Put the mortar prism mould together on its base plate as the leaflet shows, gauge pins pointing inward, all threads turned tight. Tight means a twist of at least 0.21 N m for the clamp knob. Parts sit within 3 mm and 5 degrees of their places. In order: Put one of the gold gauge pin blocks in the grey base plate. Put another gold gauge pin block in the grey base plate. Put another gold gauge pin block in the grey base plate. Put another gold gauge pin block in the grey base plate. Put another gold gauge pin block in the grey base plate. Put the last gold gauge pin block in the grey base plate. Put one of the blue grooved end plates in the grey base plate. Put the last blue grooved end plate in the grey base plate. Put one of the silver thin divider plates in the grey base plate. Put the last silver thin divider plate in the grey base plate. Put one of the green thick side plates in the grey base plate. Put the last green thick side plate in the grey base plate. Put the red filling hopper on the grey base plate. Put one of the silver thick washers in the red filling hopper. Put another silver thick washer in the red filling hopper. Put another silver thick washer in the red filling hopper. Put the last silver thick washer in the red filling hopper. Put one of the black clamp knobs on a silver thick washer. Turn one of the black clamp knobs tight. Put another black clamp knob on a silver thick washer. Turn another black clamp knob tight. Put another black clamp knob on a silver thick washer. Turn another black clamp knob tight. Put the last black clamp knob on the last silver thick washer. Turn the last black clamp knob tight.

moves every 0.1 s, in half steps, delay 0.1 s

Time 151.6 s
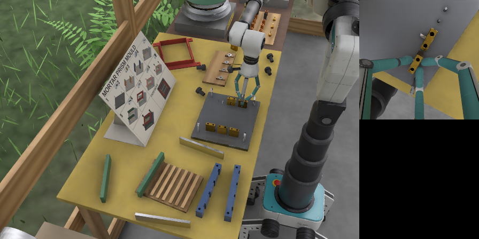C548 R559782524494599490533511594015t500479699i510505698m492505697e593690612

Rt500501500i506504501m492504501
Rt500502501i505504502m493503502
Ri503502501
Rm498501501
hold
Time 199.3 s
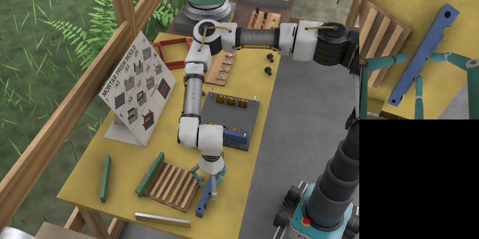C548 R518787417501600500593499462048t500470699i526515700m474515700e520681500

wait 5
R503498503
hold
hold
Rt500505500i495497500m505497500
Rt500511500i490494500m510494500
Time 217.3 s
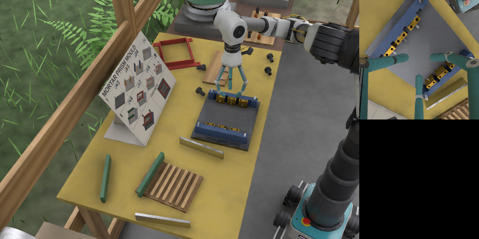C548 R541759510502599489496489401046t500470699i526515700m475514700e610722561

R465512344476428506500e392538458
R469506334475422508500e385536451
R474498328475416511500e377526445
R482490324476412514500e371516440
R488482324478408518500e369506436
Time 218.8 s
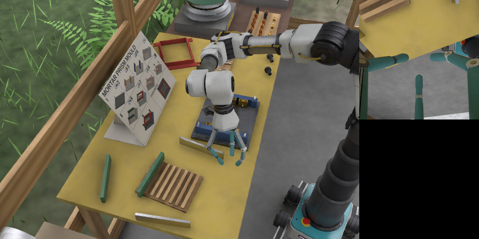C548 R534751423513596477594495533046t500470699i526515700m475514700e536707524

R486494499509438520500e468396489
R483500512512446517500e478400498
R478504523511454515500e489402507
R474508535511460512500e496398515
R470508548511466509500e505394522
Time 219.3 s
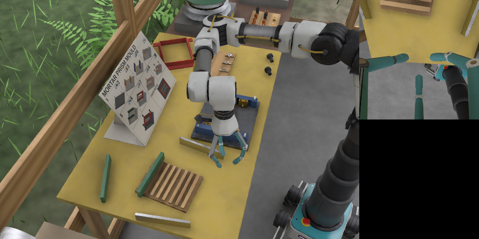C548 R529751423506599488571504571046t500470699i526515700m475514700e528686520

R467508559511472509500e514394530
R464506566509476508500e521404531
R463504573508480506500e529414537
R465504577507484504500e534424544
R465504580507488504500e537432543
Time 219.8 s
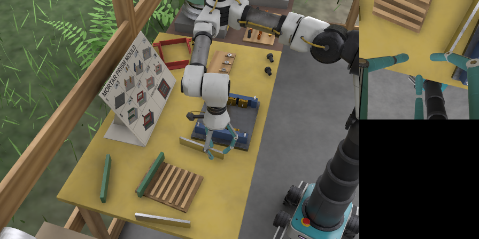C548 R522753435502600496554502584046t500470699i526515700m475514700e531667526

R469502578506492502500e538444542
R473502576503494503500e539454540
R479502573503496503500e539462540
R482502568502496501500e539466540
R487502562e534476534
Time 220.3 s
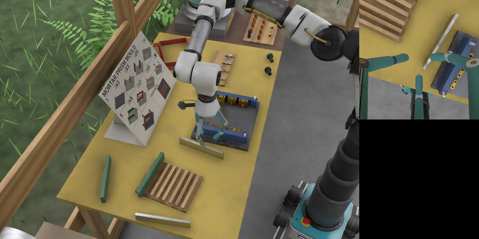C548 R514754452500600500548500588046t500470699i526515700m475514700e538656534

R491502555e533480532
R495502547e528486526
R495502540e523490522
R497500529
R499500520
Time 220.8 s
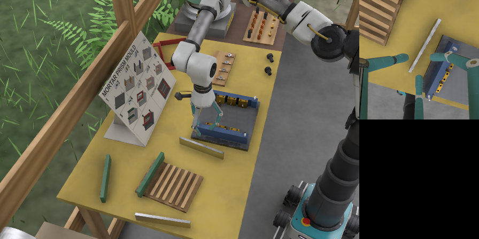C548 R512755463500600500547500588046t500470699i526515700m475514700e545652540

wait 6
R504496501
hold
hold
hold
hold
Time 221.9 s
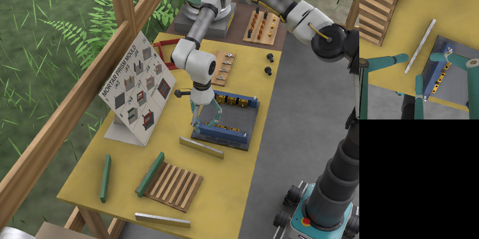C548 R511755466500600500547500588046t500470699i526515700m475514700e546650542

R504498495 B500500498
R505498491500498500500 B500500496
R504498485500496500500 B501499493
R503498477500494500500 B501499490
R503498471500494500500 B501499487
R504498464500492500500 B502499485
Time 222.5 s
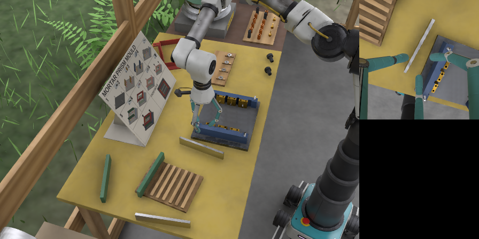C548 R512755467500600500547500588046t500470699i526515700m475514700e546652543

R506496458500492500500 B502499483
R505498453500490500500 B502499482
R505496450500490500500 B502498480
R505496447499490502500 B502498478
R505498444499488502500 B502498478
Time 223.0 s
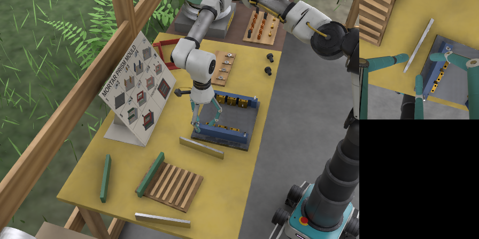C548 R512755467500600500548500588046t500470699i526515700m475514700e546658546

R506498443500488500500 B503498477
R507498441500488500500 B503498477
R507498441500488500500 B502499477
R506496443500488500500 B502499478
R509496445500488500500 B502498479
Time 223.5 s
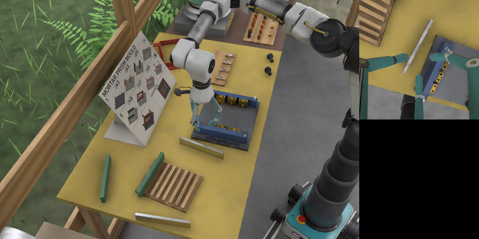C548 R511755468500600500548500588046t500470699i526515700m475514700e545667549

R506496445500490500500 B502498480
R504498451500490500500 B502499482
R504498457499492502500 B502499484
R506498461502492501500 B502499486
R507498467500494500500 B502499488
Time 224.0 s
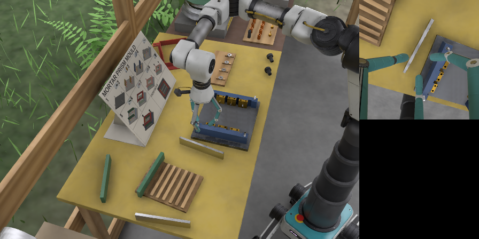C548 R512755467500600500548500588046t500470699i526515700m475514700e544677550

R505498473500494500500 B501499490
R504496480 B500499493
R505496488 B500500496
hold
hold
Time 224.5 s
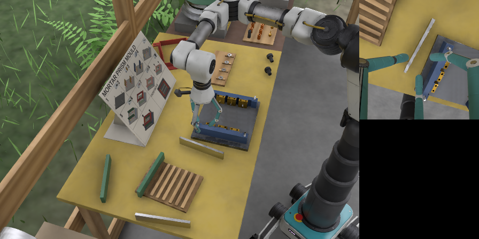C548 R512755467500600500547500588046t500470699i526515700m475514700e543681550

hold
hold
R503516500t500502500i498499500m501499500
R502538501500498500500t500503499i496497499m504498499
R500568500500496500500t500509498i488493497m512493497
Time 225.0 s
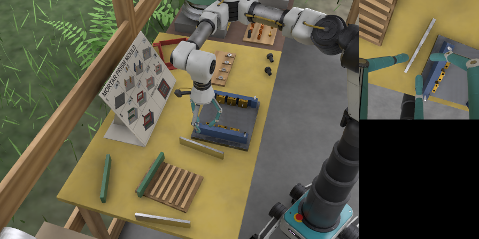C548 R512756466500600500547500588046t500471699i526515700m475514700e543682549

R500586500t500501500i499500500m501500500
R502584501499496502500t500498501i503502501m497502501
R502568501
R504540501
R503518500
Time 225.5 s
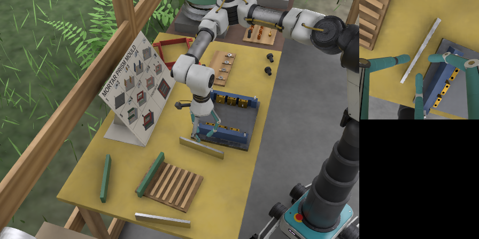C548 R511771466500600500545500589040t500473699i523514699m477513699e543685549

R503504500502500501500
hold
hold
hold
R503512497
